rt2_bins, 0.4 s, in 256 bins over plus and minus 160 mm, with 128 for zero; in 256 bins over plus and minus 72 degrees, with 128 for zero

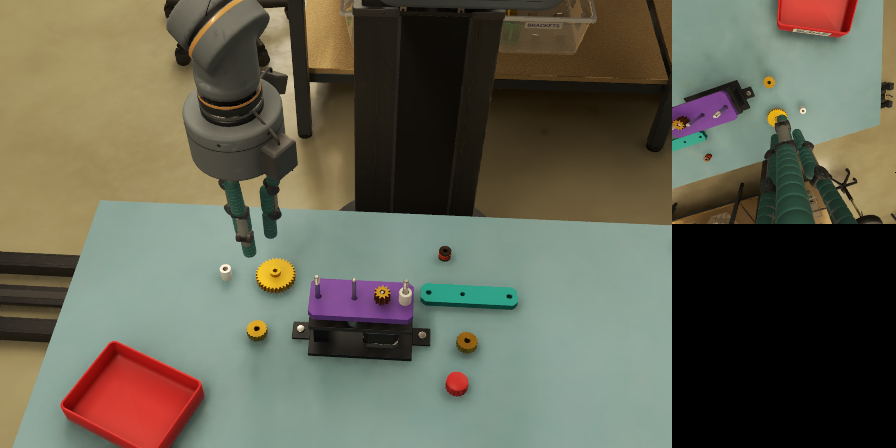R 538 -209 111, 0 1 -100, 42 -91 -1, 26. Base. Camera 1155 -46 857, -65 -7 -76, -8 100 -2

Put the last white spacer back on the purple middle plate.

0 116 96 88 128 129 136 203 128 128 128
